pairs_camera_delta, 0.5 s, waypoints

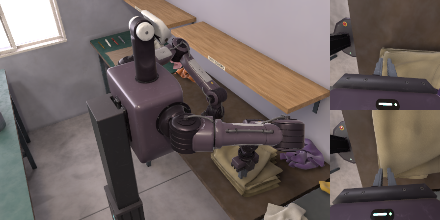R 346 290 1400, 4 77 63, 89 -32 33, 12. L 250 177 1555, 9 83 55, 89 -32 32, 12. Base. Camera 1176, -7 -80 -59

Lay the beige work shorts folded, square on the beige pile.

R: position x=-1 y=+19 z=+13 | L: position x=-1 y=+21 z=+14 | base forward=+0 left=+0 turn_left=+0.0
